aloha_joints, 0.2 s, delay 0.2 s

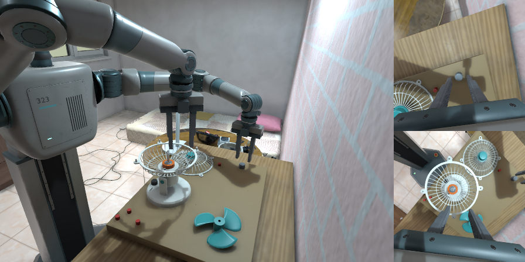R joints 126 -6 -114 87 -50 69 124, 516 149 269, 0 1 -100, 72 70 0, 56. L joints 87 61 -93 86 89 -85 -64, 625 490 85, 0 0 -100, 100 3 0, 46. Torso joints 675. Base. Camera 889 -386 611, -46 79 -41, 85 52 3
[1.522, 1.069, -1.615, 1.502, 1.551, -1.483, -1.109, 0.36, 2.204, -0.104, -1.989, 1.526, -0.866, 1.198, 2.158, 0.44, 0.675, 0.000, 0.000, 0.000]

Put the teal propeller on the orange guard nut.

[1.522, 1.070, -1.614, 1.504, 1.551, -1.483, -1.109, 0.36, 2.009, -0.115, -2.080, 1.228, -0.943, 1.244, 1.925, 0.44, 0.675, 0.000, 0.000, 0.000]
